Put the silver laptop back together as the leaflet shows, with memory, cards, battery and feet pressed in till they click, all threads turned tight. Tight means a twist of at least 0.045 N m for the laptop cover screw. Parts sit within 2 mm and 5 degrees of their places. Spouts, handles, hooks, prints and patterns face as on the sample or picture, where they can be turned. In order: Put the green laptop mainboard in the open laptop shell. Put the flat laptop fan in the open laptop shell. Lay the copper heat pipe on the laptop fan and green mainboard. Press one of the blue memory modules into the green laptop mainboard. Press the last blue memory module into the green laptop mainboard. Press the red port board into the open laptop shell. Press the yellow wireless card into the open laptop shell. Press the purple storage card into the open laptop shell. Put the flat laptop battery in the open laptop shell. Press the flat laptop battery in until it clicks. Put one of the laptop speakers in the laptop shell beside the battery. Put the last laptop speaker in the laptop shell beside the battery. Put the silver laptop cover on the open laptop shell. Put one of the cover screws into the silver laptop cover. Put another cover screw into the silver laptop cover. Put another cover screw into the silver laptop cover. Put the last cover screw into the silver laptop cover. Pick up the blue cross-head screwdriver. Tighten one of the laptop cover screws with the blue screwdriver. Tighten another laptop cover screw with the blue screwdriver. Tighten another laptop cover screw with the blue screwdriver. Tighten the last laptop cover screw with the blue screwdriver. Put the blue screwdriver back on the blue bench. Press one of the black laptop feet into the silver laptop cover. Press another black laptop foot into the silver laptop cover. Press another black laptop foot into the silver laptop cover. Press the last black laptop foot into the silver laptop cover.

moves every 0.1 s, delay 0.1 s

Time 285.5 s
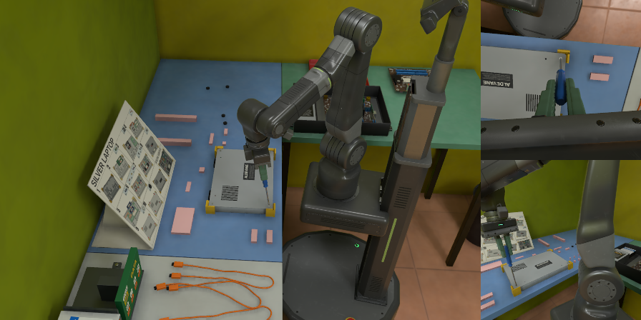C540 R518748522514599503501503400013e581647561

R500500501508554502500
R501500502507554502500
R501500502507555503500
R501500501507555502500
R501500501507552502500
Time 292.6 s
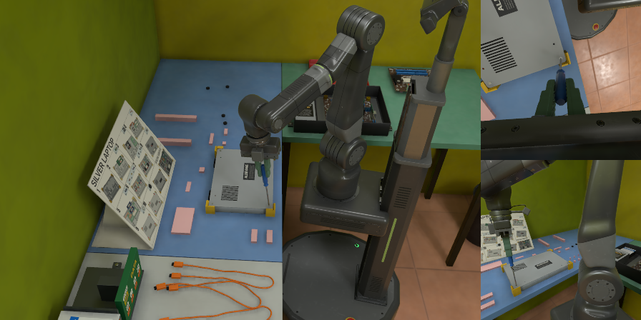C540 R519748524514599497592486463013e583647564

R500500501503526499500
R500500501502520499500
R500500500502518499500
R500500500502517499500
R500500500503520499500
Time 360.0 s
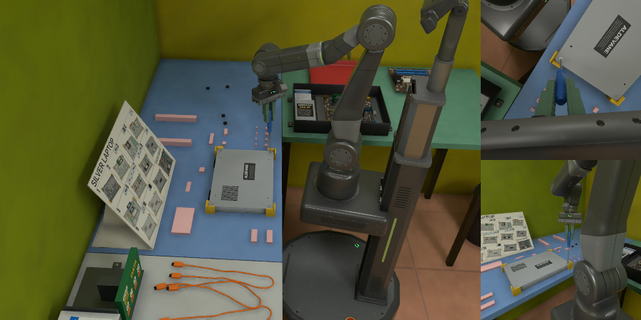C540 R526748595506599487413499451013e594647564

R501501500503553494500
R500501500502541495500
R499500500499484502500
hold
hold
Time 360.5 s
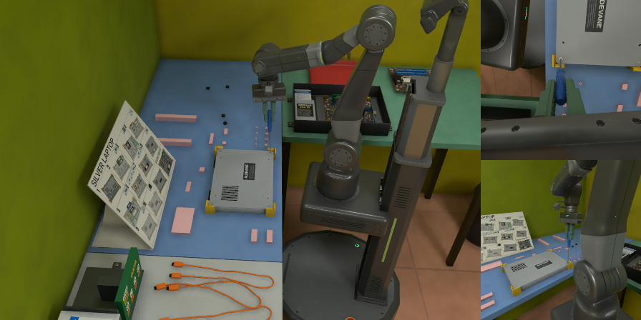C540 R526748595506599488401504484013e594647564

R500500500
hold
R500500500500509499500
R501500500501527497500
R502501500502542496500
R501501500502549495500
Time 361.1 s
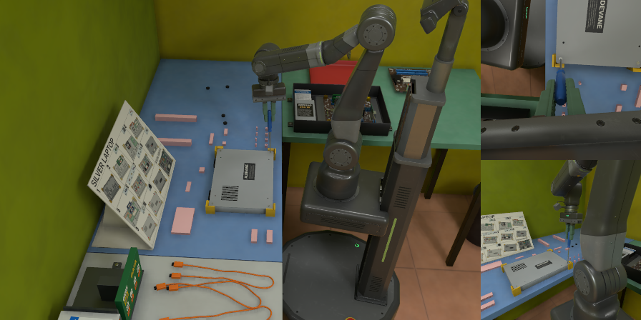C540 R526748596506599487400506500013e595647564

R499500500499484502500
hold
hold
hold
R500500500500500500500
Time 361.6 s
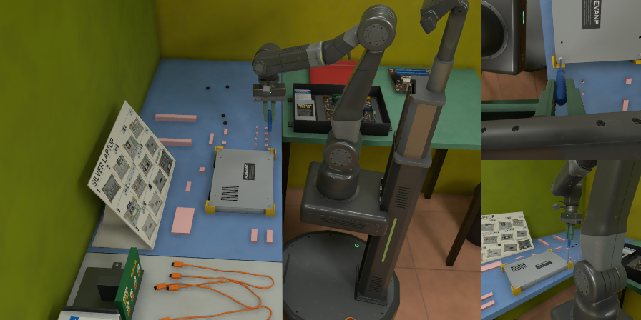C540 R526748596505599487400506503013e595647564

R500498500500499500500
R500494500500496500500
R500488501500495500500
R500481502
R502483511502500500500
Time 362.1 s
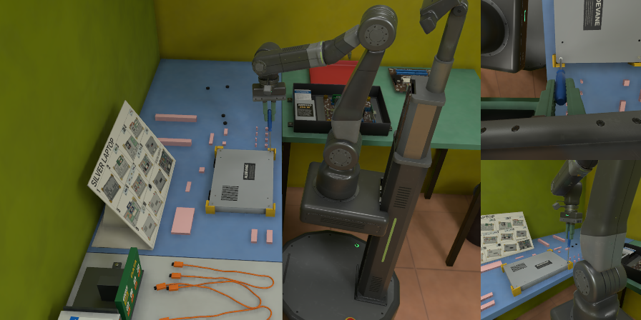C540 R526746596506599488400505499013e596647564

R504490529505502500500
R506496544508503500500
R506499551510503500500
R507500553510504501500
R507500553510504501500
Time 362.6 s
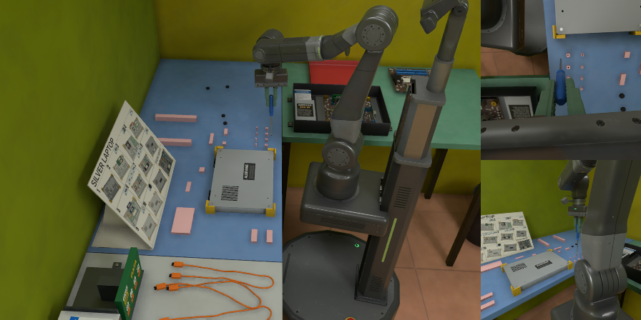C540 R528741612505600497400505502013e594647563

R507500554511504500500
R507500554511504499500
R507500554510504500500
R507500554510503500500
R507500553511503499500
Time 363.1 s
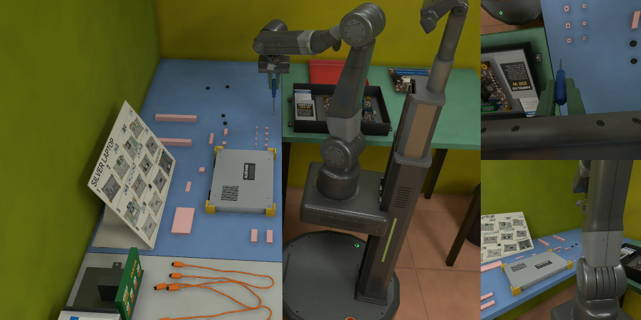C540 R532741641505599514401503511013e584646568

R507500553511504499500
R507500553511504500500
R507500554510504500500
R507500553510503499500
R507500554511503499500
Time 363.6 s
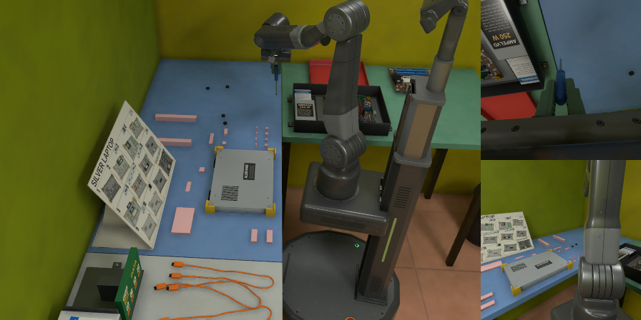C540 R536741669507595531402501518013e575648579

R506504552511504499500
R506512550510504499500
R505522541508503499500
R503532527506501499500
R502534514
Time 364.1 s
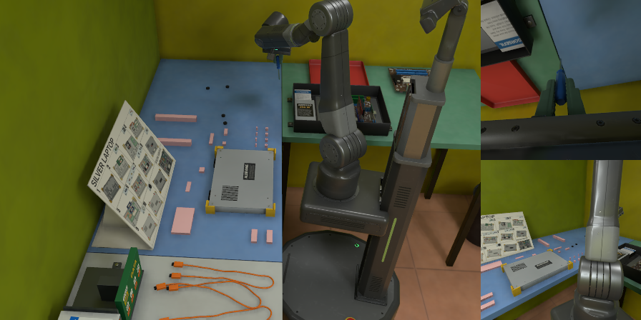C540 R539746696511588545403500524013e567652595

R500526505502500500500
R500516501
R500510498
R501506498
R501502499
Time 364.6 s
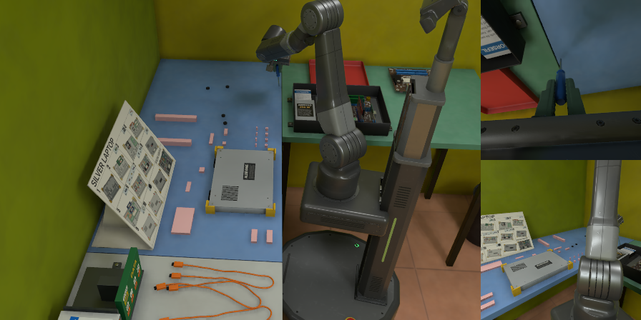C540 R540759700512587548403500524013e562655602

hold
R500500499
hold
R499502497499500500509
R498504493497500501500
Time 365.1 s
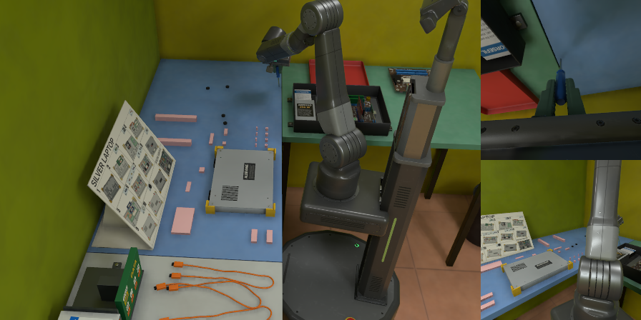C540 R540759700512586549403500524013e562656603

R498508488494500502500
R497512484491500502500
R497518481487500502500
R496523479485500503500
R496528477483500504500
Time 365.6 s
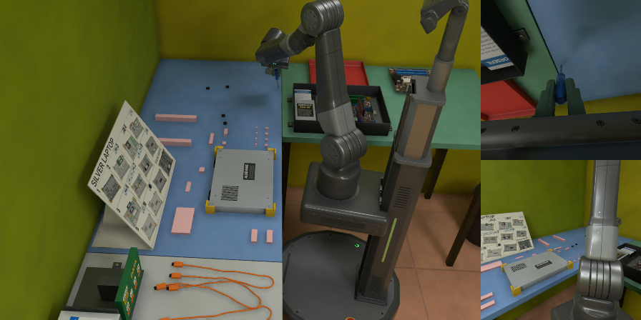C540 R538762694511589544403500524014e562655601

R496525481484501504509
R496523482486501503500
R496522483487500503500
R497522484488500503500
R497522487489500503500
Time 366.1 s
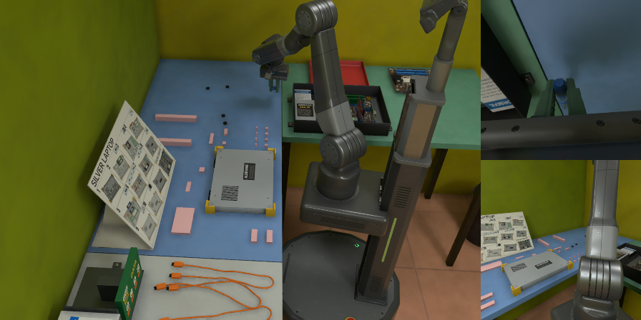C540 R536775685505598519403500524014e559658606

R498521489490500503500
R499520491491500502500
R499517493492500502500
R499514495493500502500
R500509497495500501510
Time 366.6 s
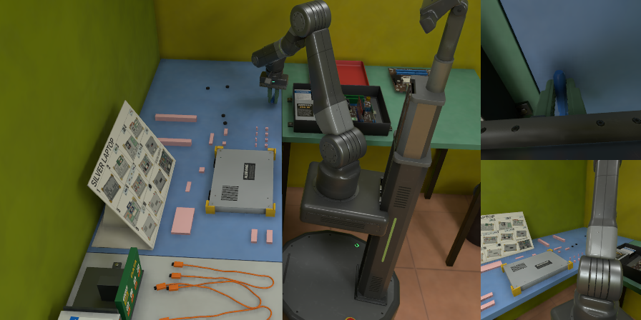C540 R535786680501600503403500524014e556663614

R500505498498500500505
R500501499
hold
hold
hold
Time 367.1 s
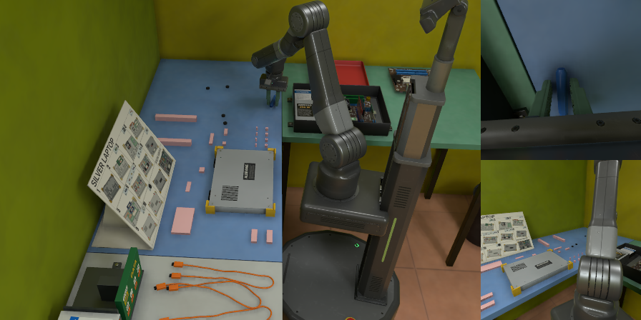C540 R535788680500600500403500524020e555664617

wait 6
R501499498
hold
hold
hold
R500491499
R499481500
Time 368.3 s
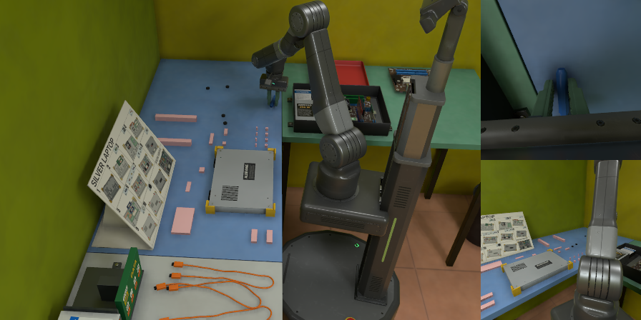C540 R535788680500600500403500524019e555664616

R491471506
R480469513500500500509
R468478520
R461491525
R458498528
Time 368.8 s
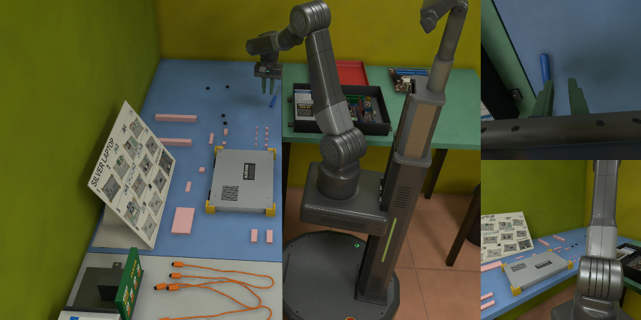C540 R527775685500600500403500524019e554663614

R457499528
R457499528
R457500528
R457500528
R458501528
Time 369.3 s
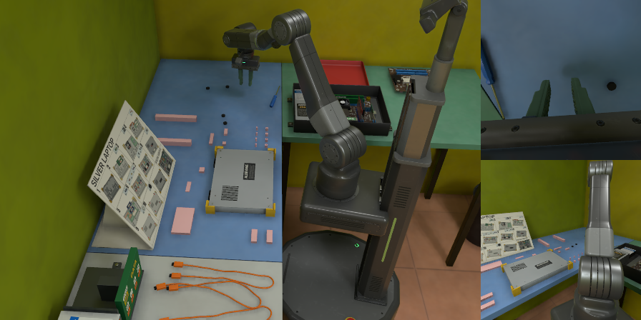C540 R504775701501600500403501525028e541676626

R463507524
R471513519
R484515511
R494513504
R499507500
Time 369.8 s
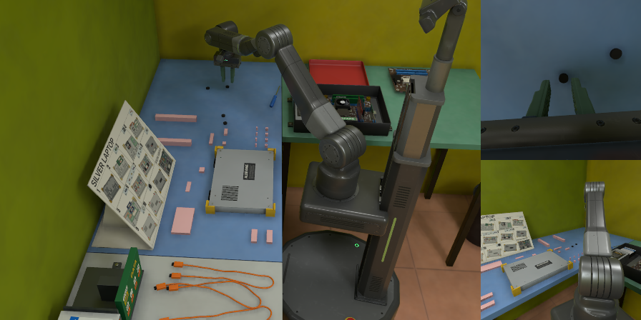C540 R487780712501600500403501525028e529693635

hold
hold
hold
hold
R501504499
R501509500
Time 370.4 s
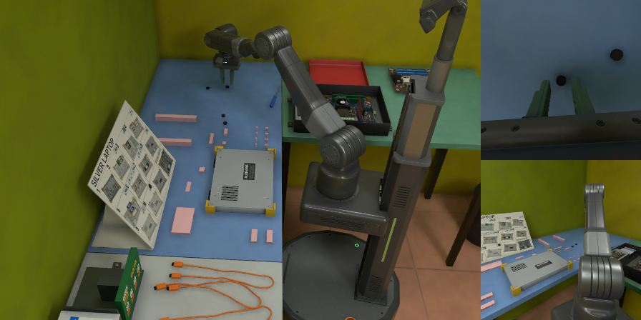C540 R486782713500600500403500525028e529694635

R501510500
R501508500500500501500
R501505499
hold
hold
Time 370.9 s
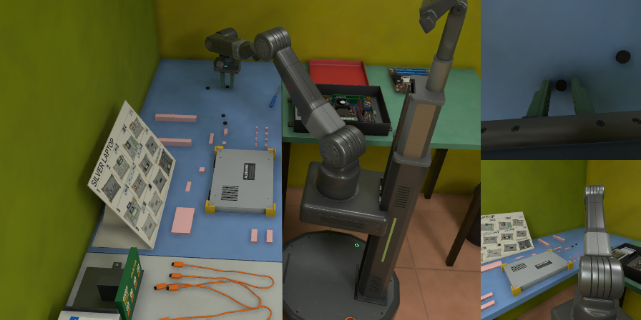C540 R486787713500600500403500524028e529696637

R500498499500500500481
hold
R501499499
hold
hold
hold
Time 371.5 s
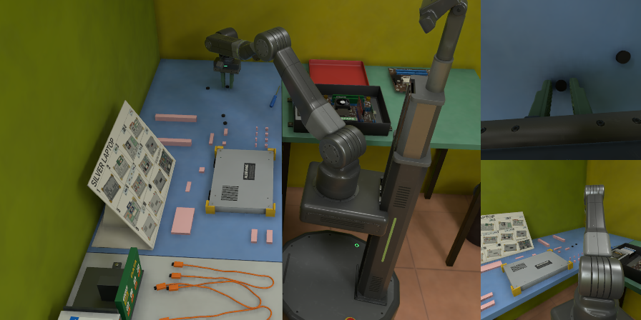C540 R486787713500600500403500524015e528696637

hold
hold
R500490499500500500496
R501480497
R505471485
R510470471
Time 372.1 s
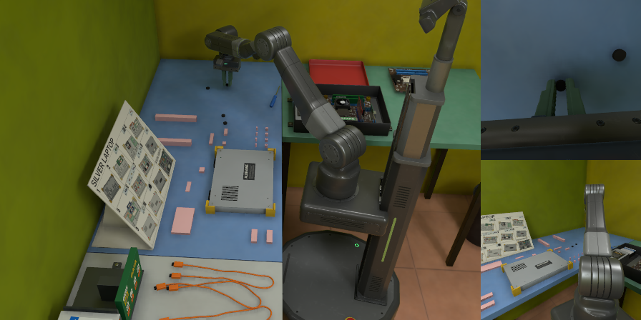C540 R486783713500600500403500524013e529695636

R513478458
R515491450
R517498447
R517499446
R517499447
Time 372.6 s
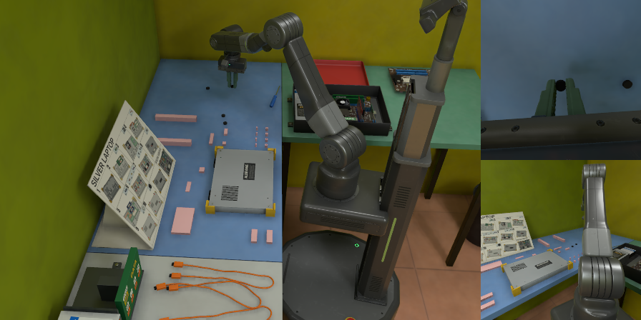C540 R493775691499600500403499524013e537675620

R516499447
R517499447
R517499446
R517499446
R517498447
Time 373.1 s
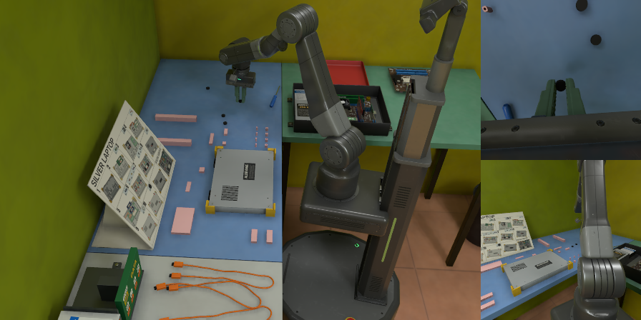C540 R501775663499600500403499524013e546661603

R517498447
R516499447
R516500447
R516499447
R517499447
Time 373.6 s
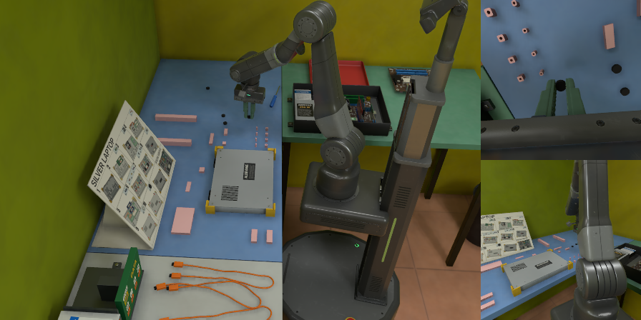C540 R510775635500600500403499524013e556653586

R517499447
R516500447
R516499447
R516499448
R516499448
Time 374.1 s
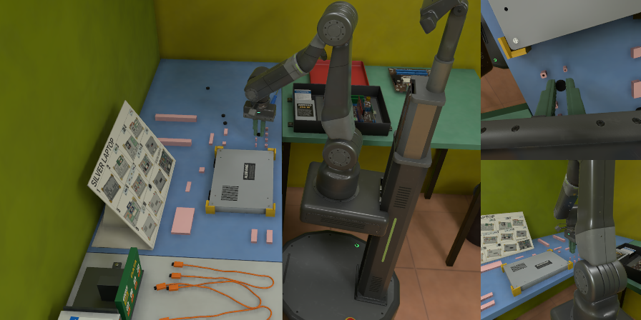C540 R519775607500600501403500524013e571648572

R515500451
R514500456
R509502469
R505504482
R501503493
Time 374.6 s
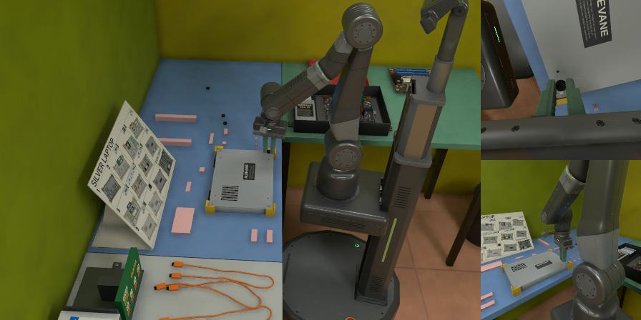C540 R526775583499600501403499524013e585646566

hold
hold
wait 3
R499500500
hold
hold
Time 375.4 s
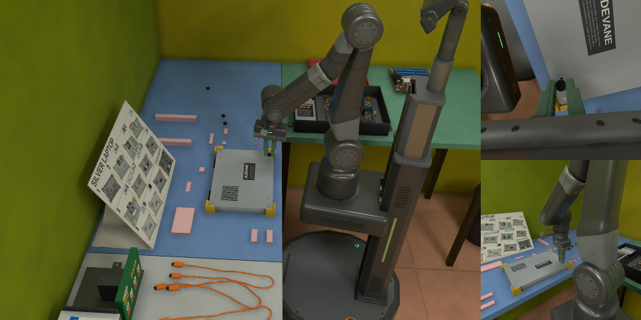C540 R526776581500600500403500524013e584646566

hold
R500506501
R500511501
R500510501500500499500
R500506500
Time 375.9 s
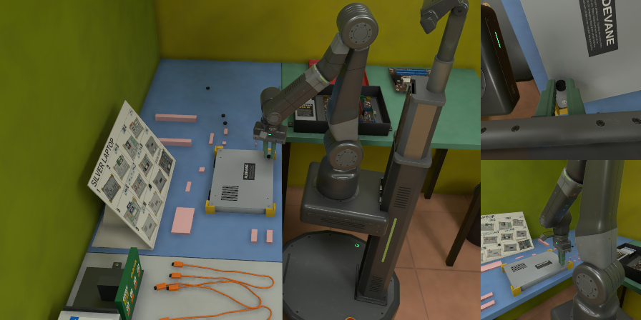C540 R526779582500600500403500524013e581647566

R500504500
R500503500
R500503500
R500503500
R500504500
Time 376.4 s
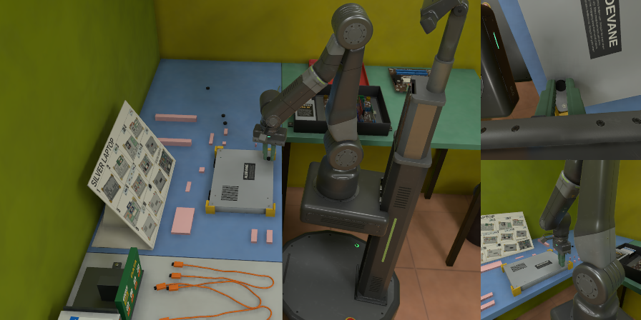C540 R526781581500600500403500524014e577647566

R500505500
R500507501
R500508501
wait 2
R500504501
R500501501500500500510
R500500501500500500509
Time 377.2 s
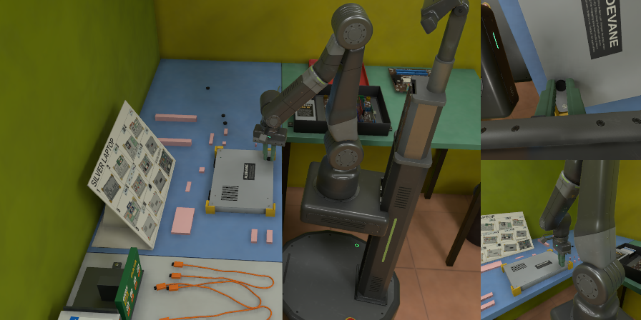C540 R526781581500600500403500524014e577647566

hold
hold
hold
hold
hold
hold
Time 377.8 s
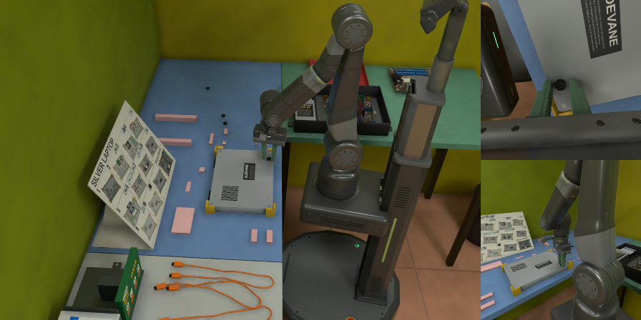C540 R526781582500600500403500524023e577647566

R499492501
R497484504500500500506
R490485518500499500500
R481491534500498500500
R475497543500497500500
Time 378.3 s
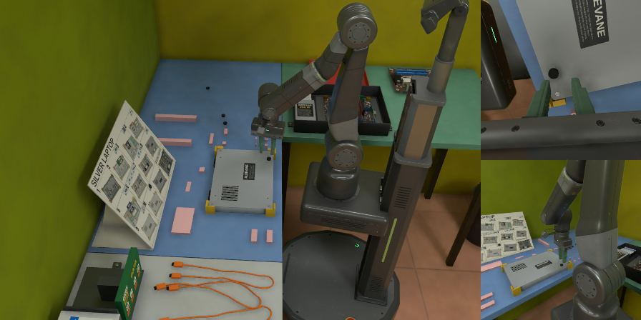C540 R523776587500600500403500523029e580647567

R474499546
R474500546501497500500
R473500546501497500500
R473500546501497500500
R474500547501497500500
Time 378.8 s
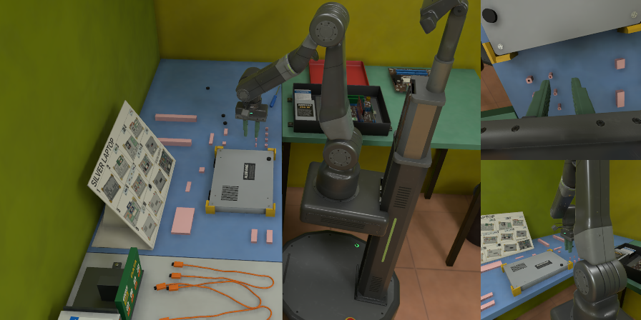C540 R509775611500600499402500519029e564649574

R474500546
R474500546500498500500
R474500546500497500500
R475500546501497501500
R475500545501497501500
